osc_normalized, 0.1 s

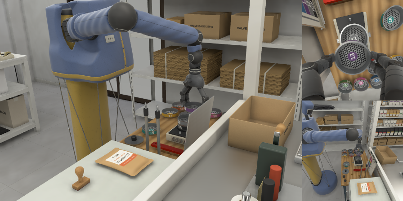R 734 -79 930, 0 -1 -100, -96 26 0, 94, tips 0 -60 176, 15 57 178, -15 56 178. Base. Camera 1410 -1474 1556, -53 77 -36, 83 55 -4

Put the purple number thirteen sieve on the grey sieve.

[-0.011, -0.041, -0.011, 0.000, 0.000, 0.000, -0.04, 0.000, 0.000, 0.000, 0.000, 0.000, 0.000, 0.000, 0.000, 0.000, 0.000, 0.000, 0.000]
